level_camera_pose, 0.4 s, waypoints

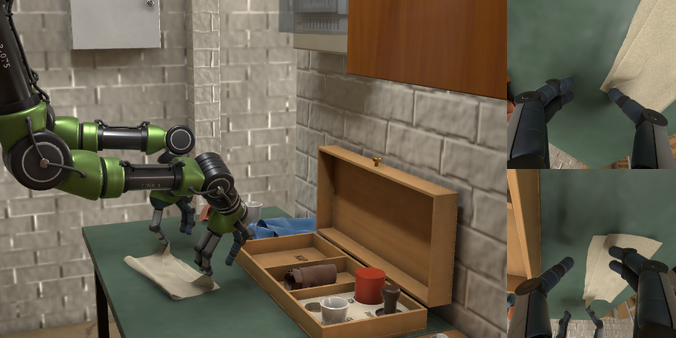R -79 532 1381, -20 97 16, -70 -2 -71, 51, tips 0 -35 145, 12 33 147, -12 33 147. L -196 533 1584, 15 98 16, -67 22 -71, 50, tips 0 34 145, 12 -33 147, -12 -33 147. Base. Camera 586, 0 23 97, 100 0 0
R480633595480597516430498429051t500500500i500500500m500500500 L451633646515598516433522429050t500500500i500500500m500500500 B500500500

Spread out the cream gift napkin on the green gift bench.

R480629595480597516430497429051 L451630646515598517433522429050t500501500
